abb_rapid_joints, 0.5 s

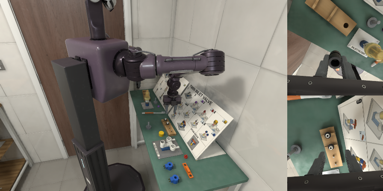R joints 100 55 -125 118 -64 -7 104, 384 -237 121, 0 0 -100, 72 -70 0, 45. L joints 96 36 -111 96 -72 3 139, 492 167 160, 0 0 -100, -19 -98 0, 26. Torso joints 860. Base. Camera -348 -632 701, 66 57 -49, 66 -75 0
T_ROB_R: MoveAbsJ [100.1,55.1,-124.5,118.3,-63.8,-7.2,104.1], vmax, fine, tool0;
T_ROB_R: g_MoveTo 45.1;
T_ROB_L: MoveAbsJ [96.3,35.8,-111.2,95.8,-71.9,2.9,138.8], vmax, fine, tool0;
T_ROB_L: g_MoveTo 26.5;
Set_torso [860.1];
Set_base [0.0,0.0,0.0];

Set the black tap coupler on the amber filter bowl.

T_ROB_R: MoveAbsJ [100.1,55.1,-124.5,118.3,-63.9,-7.1,104.1], vmax, fine, tool0;
T_ROB_L: MoveAbsJ [106.1,21.5,-113.1,96.4,-71.5,12.6,142.3], vmax, fine, tool0;
T_ROB_L: g_MoveTo 0.0;
Set_base [0.0,0.1,0.0];
